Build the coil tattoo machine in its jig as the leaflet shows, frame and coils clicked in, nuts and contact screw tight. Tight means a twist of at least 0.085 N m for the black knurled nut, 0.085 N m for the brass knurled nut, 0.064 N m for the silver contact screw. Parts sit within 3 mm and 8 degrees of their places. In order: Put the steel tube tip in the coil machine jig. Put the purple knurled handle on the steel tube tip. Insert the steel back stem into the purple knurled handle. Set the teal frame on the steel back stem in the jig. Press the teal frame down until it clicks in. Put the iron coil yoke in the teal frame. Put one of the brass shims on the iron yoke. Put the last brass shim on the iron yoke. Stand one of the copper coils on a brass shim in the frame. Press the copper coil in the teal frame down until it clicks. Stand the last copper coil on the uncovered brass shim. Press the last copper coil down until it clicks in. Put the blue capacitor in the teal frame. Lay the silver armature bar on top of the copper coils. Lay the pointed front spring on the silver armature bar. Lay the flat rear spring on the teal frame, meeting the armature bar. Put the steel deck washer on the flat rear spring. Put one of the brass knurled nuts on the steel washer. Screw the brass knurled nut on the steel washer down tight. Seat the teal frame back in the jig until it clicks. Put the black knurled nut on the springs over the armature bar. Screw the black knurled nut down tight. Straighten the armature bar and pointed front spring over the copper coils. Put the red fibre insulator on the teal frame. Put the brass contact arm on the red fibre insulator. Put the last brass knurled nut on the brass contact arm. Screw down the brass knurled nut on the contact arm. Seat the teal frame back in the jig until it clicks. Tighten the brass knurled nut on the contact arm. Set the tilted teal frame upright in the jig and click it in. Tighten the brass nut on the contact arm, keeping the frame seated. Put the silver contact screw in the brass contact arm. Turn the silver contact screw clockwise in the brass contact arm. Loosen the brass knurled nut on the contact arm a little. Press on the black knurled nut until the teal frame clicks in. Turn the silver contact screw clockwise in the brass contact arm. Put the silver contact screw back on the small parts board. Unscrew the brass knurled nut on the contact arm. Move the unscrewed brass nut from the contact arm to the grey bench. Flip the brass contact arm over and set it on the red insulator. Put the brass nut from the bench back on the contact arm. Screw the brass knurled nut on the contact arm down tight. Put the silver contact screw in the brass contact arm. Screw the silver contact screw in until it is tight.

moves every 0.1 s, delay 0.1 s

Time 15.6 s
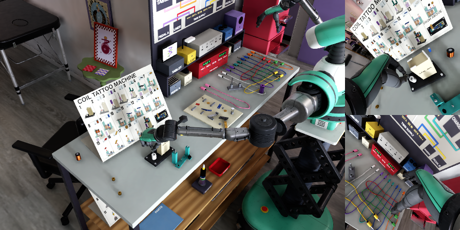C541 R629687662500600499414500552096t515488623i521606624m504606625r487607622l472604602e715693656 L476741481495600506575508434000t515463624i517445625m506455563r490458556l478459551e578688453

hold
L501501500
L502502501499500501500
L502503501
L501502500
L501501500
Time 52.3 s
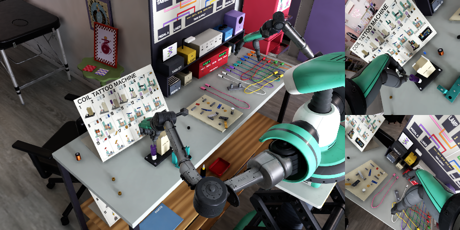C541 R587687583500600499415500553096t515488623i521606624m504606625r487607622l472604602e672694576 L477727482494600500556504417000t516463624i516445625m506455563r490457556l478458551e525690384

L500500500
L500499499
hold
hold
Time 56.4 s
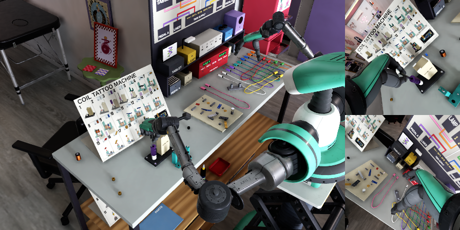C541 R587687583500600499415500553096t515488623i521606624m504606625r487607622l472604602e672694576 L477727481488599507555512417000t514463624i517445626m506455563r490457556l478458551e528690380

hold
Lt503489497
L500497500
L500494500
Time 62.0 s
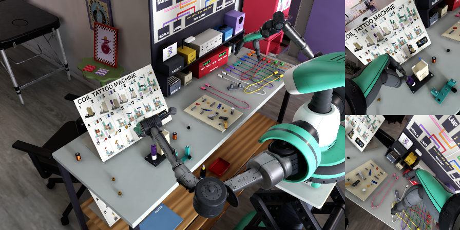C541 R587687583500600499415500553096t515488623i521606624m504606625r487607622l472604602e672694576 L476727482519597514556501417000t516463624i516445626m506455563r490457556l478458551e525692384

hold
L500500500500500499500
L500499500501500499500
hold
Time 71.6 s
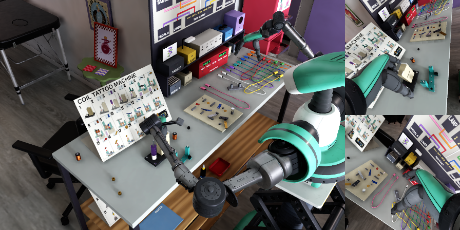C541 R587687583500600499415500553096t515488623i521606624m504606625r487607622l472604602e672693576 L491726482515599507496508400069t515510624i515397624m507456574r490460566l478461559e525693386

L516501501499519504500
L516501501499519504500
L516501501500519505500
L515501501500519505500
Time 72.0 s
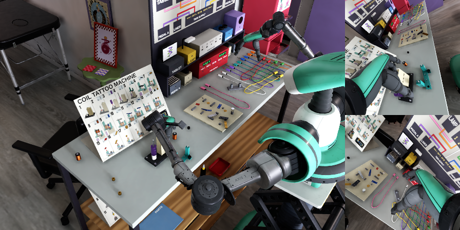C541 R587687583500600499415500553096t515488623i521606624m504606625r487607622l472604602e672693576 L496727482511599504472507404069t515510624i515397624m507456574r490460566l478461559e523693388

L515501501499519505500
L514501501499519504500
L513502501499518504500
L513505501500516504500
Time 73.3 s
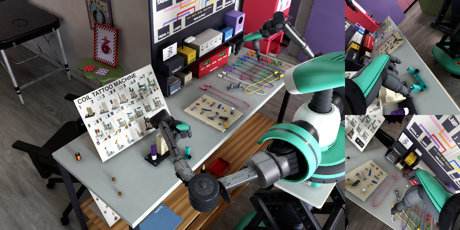C541 R587687583500600499415500553096t515488623i521606624m504606625r487607622l472604602e672693576 L507736483500600501432501427069t515510624i515397624m507456574r490460566l478461559e522697393

L500518500499500499500e500501500
L500524500
L500523500
L500521500
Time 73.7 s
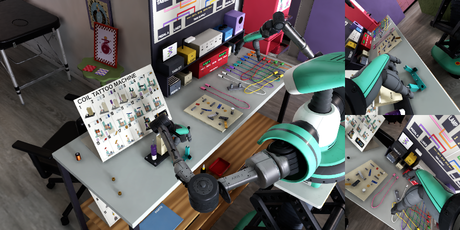C541 R587687583500600499415500553096t515488623i521606624m504606625r487607622l472604602e672694576 L507744483501600500432501427069t515510624i515397624m507456574r490460566l478461559e522698393

L500516500
L500509500
hold
hold
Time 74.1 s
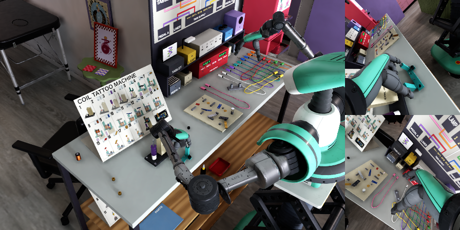C541 R587687583500600499415500553096t515488623i521606624m504606625r487607622l472604602e672694576 L507749483501600500432501427069t515510624i515397624m507456574r490460566l478461559e522700393

Lt500495501i500503501
Lt500493501i500505501
Li500505501
Lt500499500i500504500
Lt500502500i500504500
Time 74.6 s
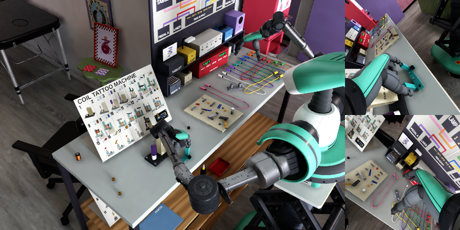C541 R587687583500600499415500553096t515488623i521606624m504606625r487607622l472604602e672694576 L507749483501600500432501427061t515504625i515402626m507456574r490460566l478461559e522700393

Li500504500
Lt500498500i500501500
Lt500489501i500507501m500500499r500500499l500500499
Lt500481502i500515502m500500497r500500497l501500497
Lt500480501i501521501
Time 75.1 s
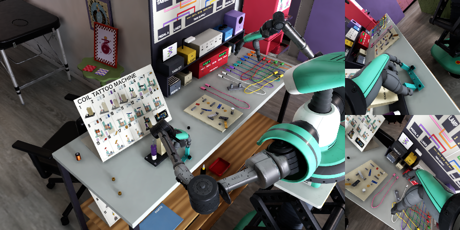C541 R587687583500600499415500553096t515488623i521606624m504606625r487607622l472604602e672694576 L507749483501600500432501427056t515502625i515405626m507456574r490460565l478461559e522700393

Li501521501m500500497r500500497l501499497
Lt501481501i501522500m500500497r500500497l501500498
Lm500500497l500500498
Lm500500497r500500497l500500498
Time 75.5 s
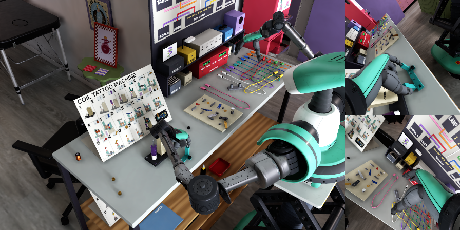C541 R587687583500600499415500553096t515488623i521606624m504606625r487607622l472604602e672694576 L507749483501600500432501427055t515501625i515407626m507456569r490460561l479460555e522700393

Li501520501m500500497l500500498
hold
L501496500i501521501m500500497r500499498l500499498
L501490500
L500484500
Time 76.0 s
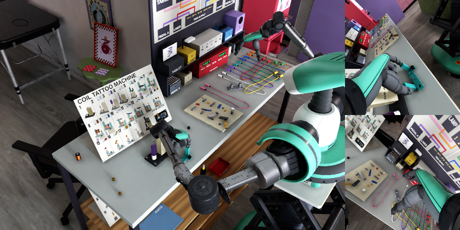C541 R587687583500600499415500553096t515488623i521606624m504606625r487607622l472604602e672694576 L507748483501600500432501427055t515501625i515406626m507456566r490460559l479460553e522700393

L500480500t500482501m500499498r500499498l500499499
L501483500
L501490500
Lr499499499
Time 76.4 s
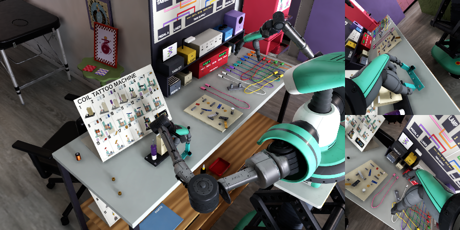C541 R587687583500600499415500553096t515488623i521606624m504606625r487607622l472604602e672694576 L507742483501600500432501427055t515501625i515407626m507455563r490458556l478459551e522698393

hold
hold
L497489501
L494477502500501500500
L491464503
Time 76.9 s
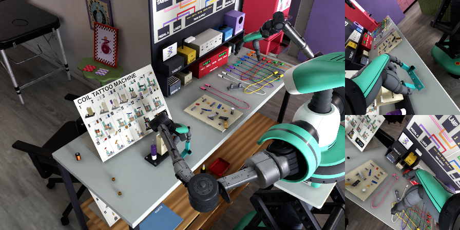C541 R587687583500600499415500553096t515488623i521606624m504606625r487607622l472604602e672694576 L506739483501600500432501427055t515501625i515407626m507455563r490458556l478458551e522698393

L490457503500502500500
L488452504e493487516
L485452505500502500500
L476459508500504500500
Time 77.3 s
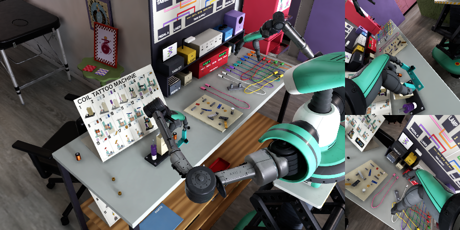C541 R587687583500600499415500553096t515488623i521606624m504606625r487607622l472604602e672694576 L502722485501600500430501428055t515501625i515407626m507455563r490458556l478458551e519695398

L466470512499506500500
L459483515499506501500
L459495515500506501500
L470508510500505501500
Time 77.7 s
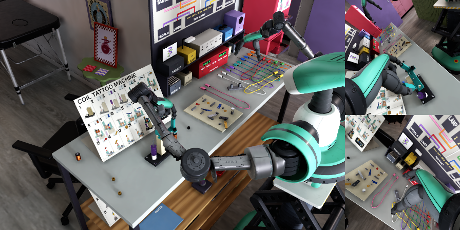C541 R587687583500600499415500553096t515488623i521606624m504606625r487607622l472604602e672694576 L486711490502600500424501435055t515501625i515407626m507455563r490458556l478458551e515689419

L484516505
L494514501
hold
hold
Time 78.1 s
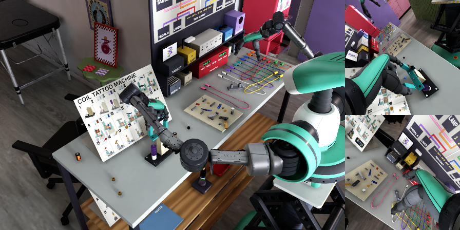C541 R587687583500600499415500553096t515488623i521606624m504606625r487607622l472604602e672694576 L481716491501600500423501436055t515501625i515407626m507455563r490458556l478458551e516689423

hold
L500500501499500500500
L500501502
L500502502
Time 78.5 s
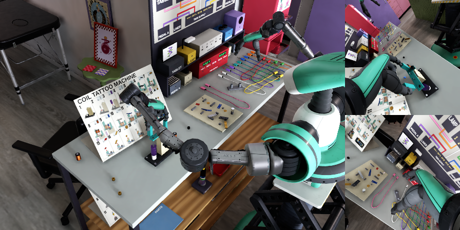C541 R587687583500600499415500553096t515488623i521606624m504606625r487607622l472604602e672694576 L481716492501600499423500437055t515501625i515407626m507455563r490458556l478458551e516689424

L500502500
hold
hold
L500500500
hold
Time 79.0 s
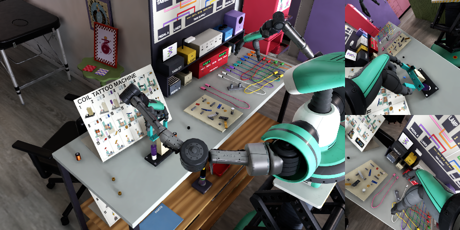C541 R587687583500600499415500553096t515488623i521606624m504606625r487607622l472604602e672694576 L481717492501600499423500436055t515501625i515407626m507455563r490458556l478458551e516690424

hold
L501500500
L501501499500500499500
L501502499
L501502500
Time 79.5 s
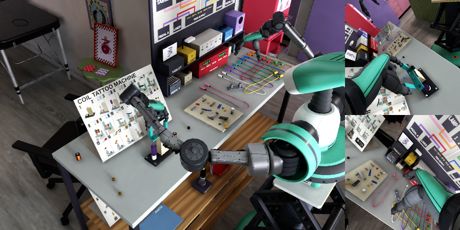C541 R587687583500600499415500553096t515488623i521606624m504606625r487607622l472604602e672694576 L481717492501600499423500436055t515501625i515407626m507455563r490458556l478458551e516690424

L501502500
L500504499
L499504499
L500503499
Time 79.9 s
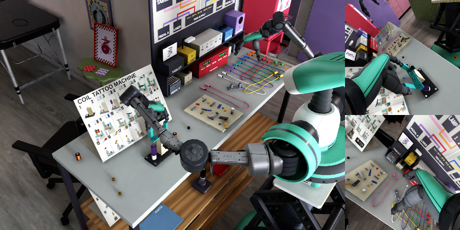C541 R587687583500600499415500553096t515488623i521606624m504606625r487607622l472604602e672694576 L482719492502600499423501436055t515501625i515407626m507455563r490458556l478458551e516691424

L500502500
L500503500
hold
hold
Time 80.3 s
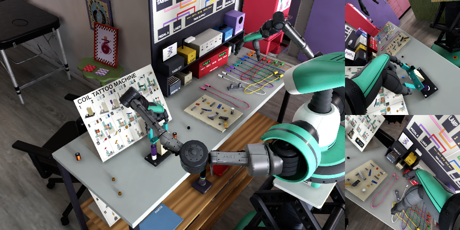C541 R587687583500600499415500553096t515488623i521606624m504606625r487607622l472604602e672694576 L481720492502600499423501436055t515501625i515407626m507455563r490458556l478458551e516691423

L501501500t501486501i501516501
Lt500495501i500505501
Lt500501500i500499500
Lt500501500i500499500
Lt500501500i500498500
Lt500501500i500498500
L500500500t500505500i500495500m500501502r500501501l500501501
Lt501506499i500495499m500501505r501503503l501502503
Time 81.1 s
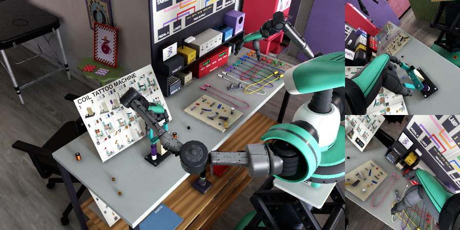C541 R587687583500600499415500553096t515488623i521606624m504606625r487607622l472604602e672694576 L482721492502600499423501436061t514505624i515403626m507455563r490458556l478458551e516691423

Lt501505499i500495499m500502507r500502506l501502505
Lt501503499m500501507r500501504
Lt500501500m500500506r500500503
Lt500499500r500499504l500500502
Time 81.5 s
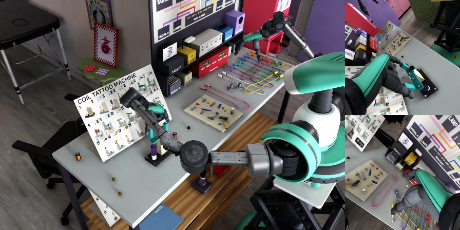C541 R587687583500600499415500553096t515488623i521606624m504606625r487607622l472604602e672694576 L482721492502600499423501436070t515511623i515397625m507457571r490460561l479461556e516691423

L500499500
L500495500m500500501l500500502
L500490500t500498501r500500502l500500502
L501485500t500498501
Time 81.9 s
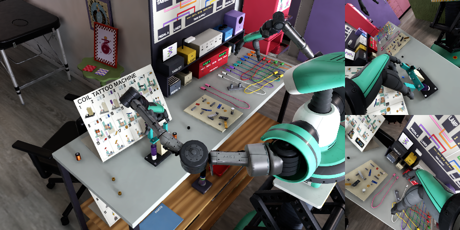C541 R587687583500600499415500553096t515488623i521606624m504606625r487607622l472604602e672694576 L481720492502600499423501436070t515511623i515397625m507457574r490459565l478461558e516691424

L501481500e499488503
L500478500
L500478499t500501500
L500485500
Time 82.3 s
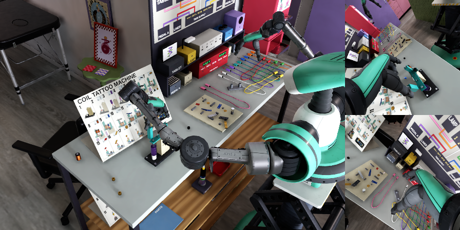C541 R587687583500600499415500553096t515488623i521606624m504606625r487607622l472604602e672694576 L481712492502600499423501436068t515509624i515397625m507457574r490459566l478461559e516687425

hold
L500499500
hold
hold
L501497500501497501500t500492501i500505501
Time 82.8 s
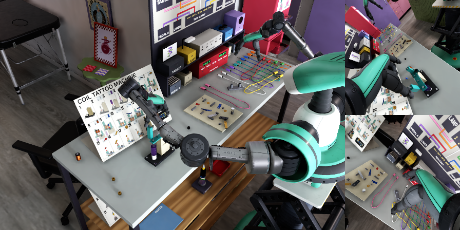C541 R587687583500600499415500553096t515488623i521606624m504606625r487607622l472604602e672694576 L481709492502600499423501436069t515510624i515397625m507457574r490459566l478461559e516686426

L501494499503494501500t500487501i500511501
L500495498505490501500t500487500i500512500
L500499498507486502500t500490500i500510500
L500501498508484502500t500490500i500511500
